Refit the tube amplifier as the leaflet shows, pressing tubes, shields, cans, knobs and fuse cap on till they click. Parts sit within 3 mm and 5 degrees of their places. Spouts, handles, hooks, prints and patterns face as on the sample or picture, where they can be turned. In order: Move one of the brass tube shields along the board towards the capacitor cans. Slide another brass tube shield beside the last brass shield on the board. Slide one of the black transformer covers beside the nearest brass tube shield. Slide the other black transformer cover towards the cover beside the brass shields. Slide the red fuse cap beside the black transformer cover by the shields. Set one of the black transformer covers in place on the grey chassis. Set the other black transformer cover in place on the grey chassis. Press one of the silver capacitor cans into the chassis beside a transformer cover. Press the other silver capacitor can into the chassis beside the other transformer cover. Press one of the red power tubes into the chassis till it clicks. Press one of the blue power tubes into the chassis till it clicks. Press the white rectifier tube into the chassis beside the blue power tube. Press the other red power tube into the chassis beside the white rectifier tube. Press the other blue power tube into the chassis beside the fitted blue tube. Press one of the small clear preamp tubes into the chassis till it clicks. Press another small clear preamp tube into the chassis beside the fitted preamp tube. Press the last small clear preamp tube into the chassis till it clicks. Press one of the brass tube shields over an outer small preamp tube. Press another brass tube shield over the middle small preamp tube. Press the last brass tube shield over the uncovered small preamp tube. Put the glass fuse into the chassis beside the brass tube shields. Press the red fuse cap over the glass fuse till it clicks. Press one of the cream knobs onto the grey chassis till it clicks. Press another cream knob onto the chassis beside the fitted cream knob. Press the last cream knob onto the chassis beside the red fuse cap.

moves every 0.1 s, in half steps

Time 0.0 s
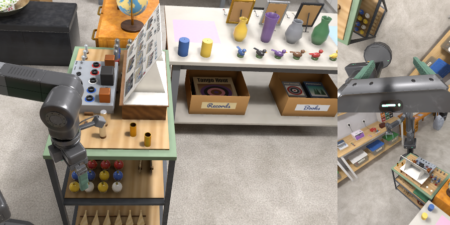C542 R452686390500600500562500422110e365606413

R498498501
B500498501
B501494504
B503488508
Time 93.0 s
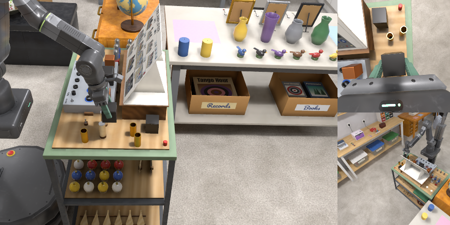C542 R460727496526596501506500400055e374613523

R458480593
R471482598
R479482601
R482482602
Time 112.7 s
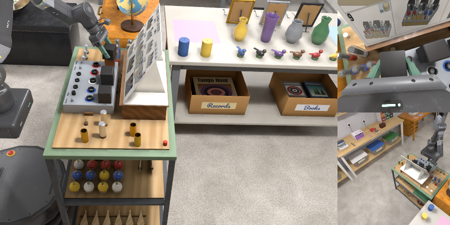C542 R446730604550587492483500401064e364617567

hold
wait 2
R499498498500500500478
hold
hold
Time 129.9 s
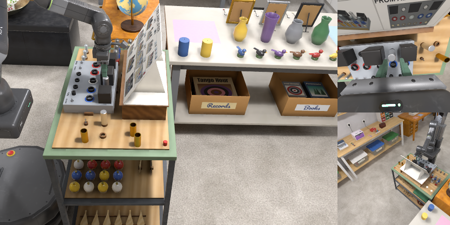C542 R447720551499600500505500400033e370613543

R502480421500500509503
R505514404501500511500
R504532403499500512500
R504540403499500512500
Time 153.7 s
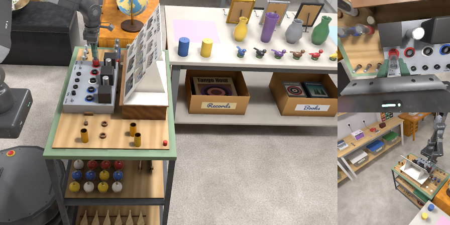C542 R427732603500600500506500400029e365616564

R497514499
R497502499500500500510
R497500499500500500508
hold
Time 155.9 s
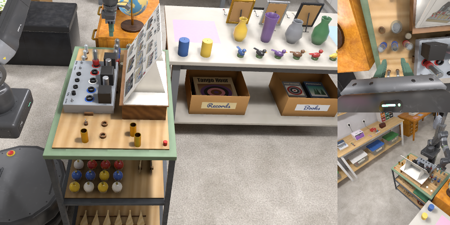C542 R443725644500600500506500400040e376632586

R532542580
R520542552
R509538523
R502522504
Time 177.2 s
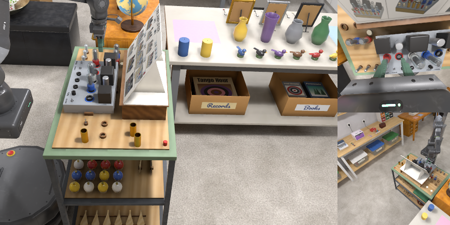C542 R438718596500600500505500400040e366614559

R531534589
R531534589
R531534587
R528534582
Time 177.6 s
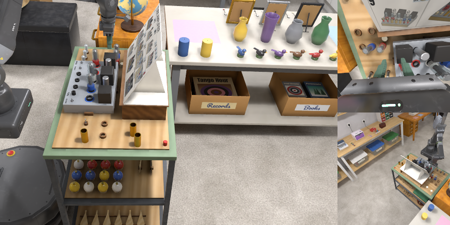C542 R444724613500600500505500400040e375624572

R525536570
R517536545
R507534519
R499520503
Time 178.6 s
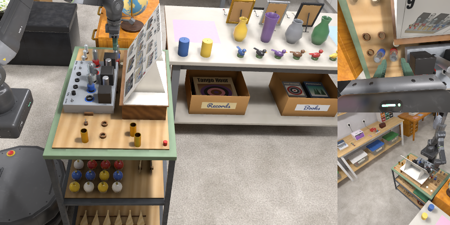C542 R449734626500600500505500400040e381632581

R499512498
R499526498
R499538498
R498540496
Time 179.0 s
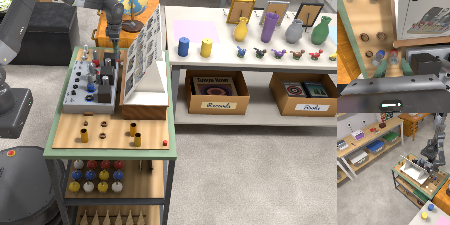C542 R449741626500600500505500400040e382634582

R498536496
R496528497
R497516499
hold
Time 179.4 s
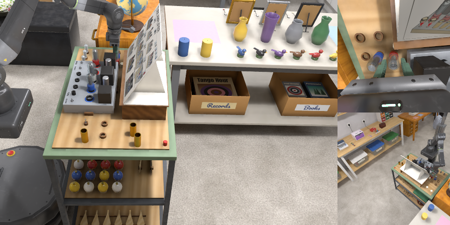C542 R449746626500600500505500400040e384636584

R499498498
R499498498500500500475
hold
hold
hold
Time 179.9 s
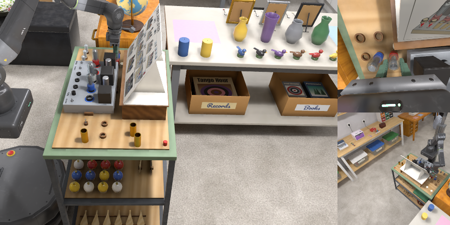C542 R449746626500600500505500400029e384636584

hold
hold
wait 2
R499478498
R499456498
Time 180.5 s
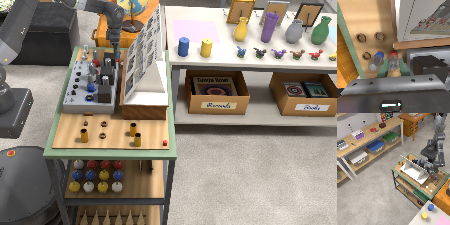C542 R449745626500600500505500400029e384636583

R496428497
R496412495
R493398490
R488400479
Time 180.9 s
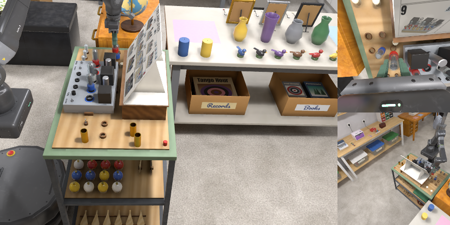C542 R448725625500600500505500400029e379629578

R477412456
R465428435
R458440420
R453450416
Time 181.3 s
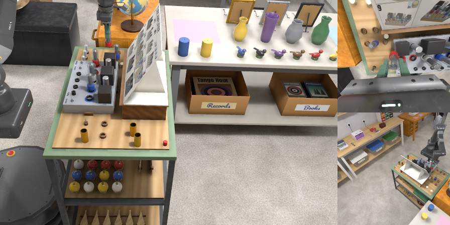C542 R442711614500600500505500400029e369619567

R452454414
R452456414
R452464412
R453484416
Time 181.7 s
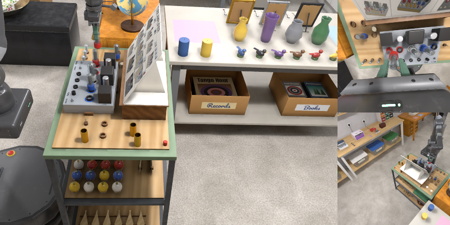C542 R432703596500600500505500400029e357610552

R466530439
R482576467
R494598487
R498592496
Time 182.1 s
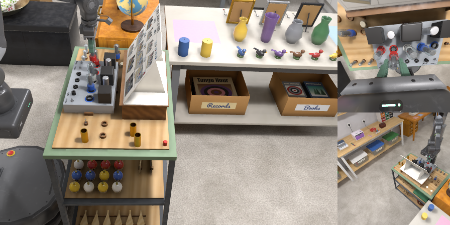C542 R428718587500600500505500400029e357609551

R500570500
R500548500
R499524498
hold
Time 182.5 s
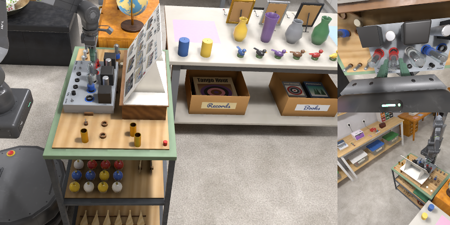C542 R428727587500600500505500400029e362612555

hold
hold
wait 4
R497506499
R499514498
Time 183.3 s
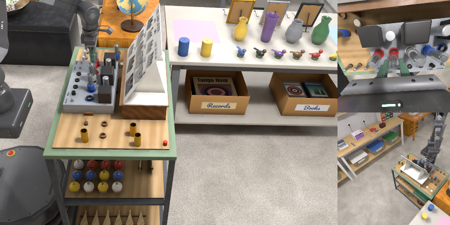C542 R428727587500600500505500400029e362612555

R499520498
R499520498
R497520499
R497520499
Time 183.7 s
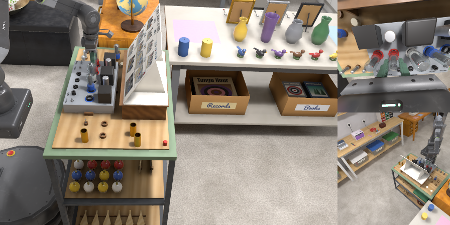C542 R428732587500600500505500400029e364613557

R499520498
R499528498
hold
hold
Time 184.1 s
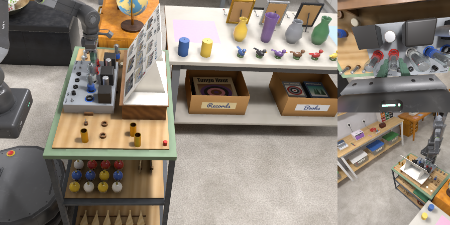C542 R428732587500600500505500400029e364613557

R497514499
R497502499500500500510
R497500499500500500508
hold
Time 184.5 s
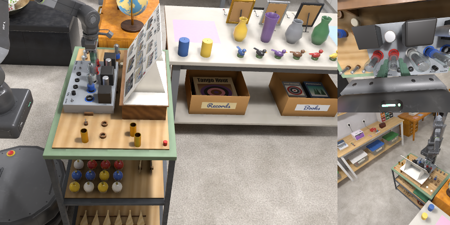C542 R428732587501600500505500400030e364613557

hold
hold
hold
hold
hold
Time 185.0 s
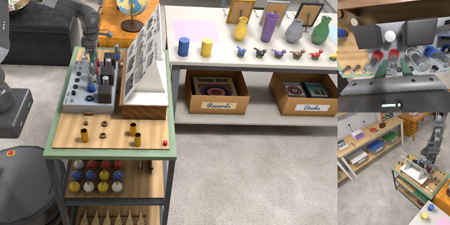C542 R428732587500600500505500400037e364613557

R499478498
R499452498
R500422500
R502408508
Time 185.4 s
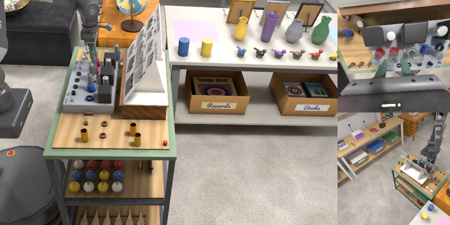C542 R428720588501600500505500400037e360611553

R514426538
R526460569498500501503
R535502592
R538528599
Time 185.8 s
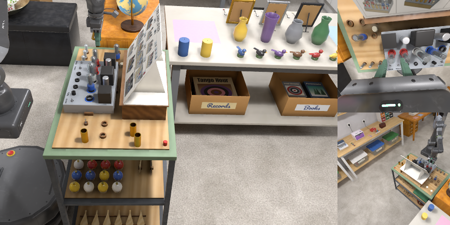C542 R434715603500600499505499400037e362613558

R537538600
R537538600
R538538599
R538540597
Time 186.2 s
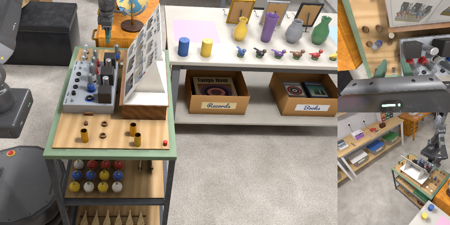C542 R442723624500600499505499400040e372623574

R536540594
R532540585
R520542555
R507540523
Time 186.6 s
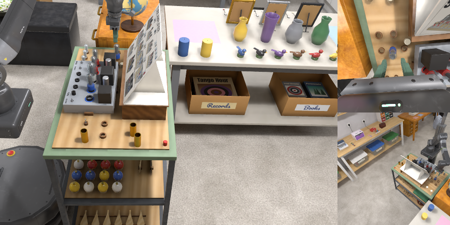C542 R448731639500600499505499400040e380636587

R500522504
hold
R499500498502500499500
hold
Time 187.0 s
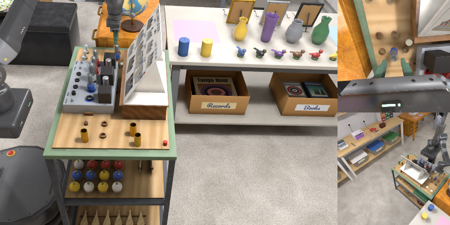C542 R448734640500600500505500400040e381637588

hold
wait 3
R496512497
R496526497
R497536499
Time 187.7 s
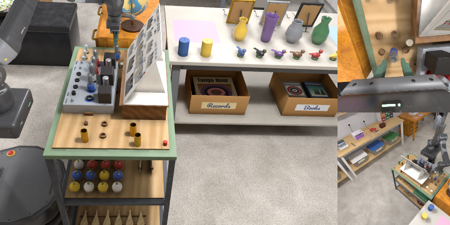C542 R448737640500600500505500400040e381638589

R499538498
R499536498
R498530496
R496516497
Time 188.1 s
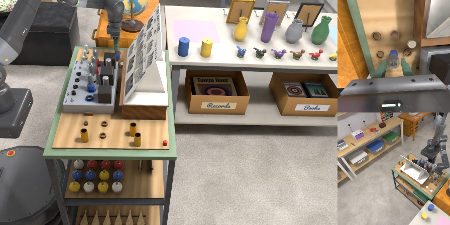C542 R448744640500600500505500400040e383641591

hold
hold
R499498498500500500476
hold
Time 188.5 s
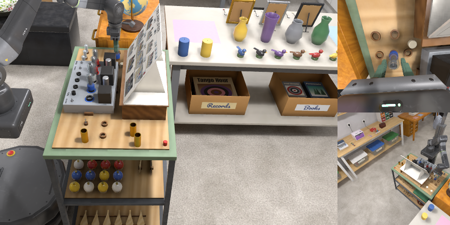C542 R448746640500600500505500400040e383641591

R499498498
hold
hold
hold
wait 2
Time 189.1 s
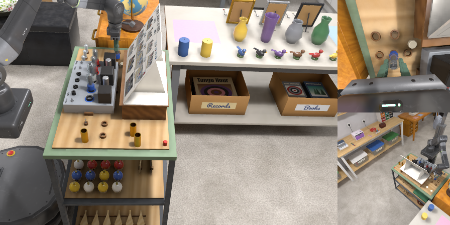C542 R448746640500600500505500400029e383641591

R497478499
R497456499
R499426498
R498408496
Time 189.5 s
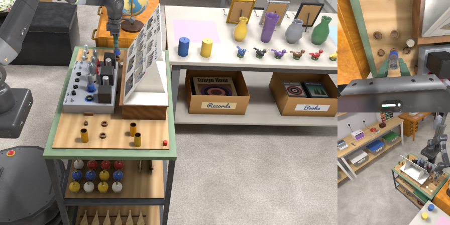C542 R448738640500600500505500400029e382638589

R498394490
R493398477
R491416449
R486438420
